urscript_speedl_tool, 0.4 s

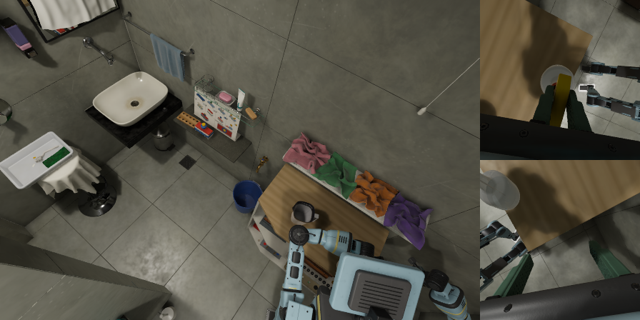R 945 1329 124, -16 97 20, 79 1 61, 88. L 731 1340 178, 22 97 -11, -42 -1 -91, 21. Base. Camera 1549, 7 86 50, 100 -9 0

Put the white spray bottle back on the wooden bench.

speedl(in_tool([0.000, 0.000, 0.000, 0.00, 0.00, 0.00]), a=5) # right
rq_move(52) # right
speedl(in_tool([0.193, -0.066, 0.091, -0.07, 0.00, 0.23]), a=5) # left
rq_move(255) # left
set_base([0.000, 0.000, 0.000])
